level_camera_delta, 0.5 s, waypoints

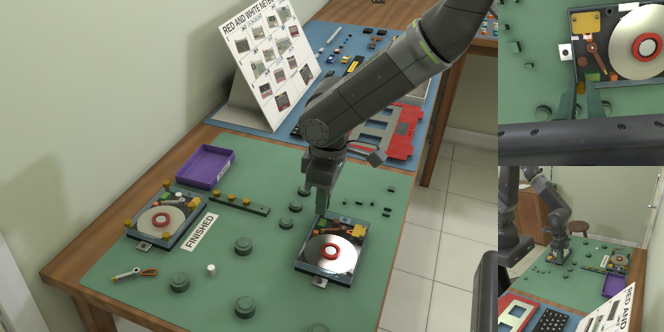R 135 571 646, 0 100 0, -42 0 -91, 12. Base. Camera 616, -1 59 81, 100 2 0

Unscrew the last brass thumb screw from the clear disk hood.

R500500500500362501488 B500500500
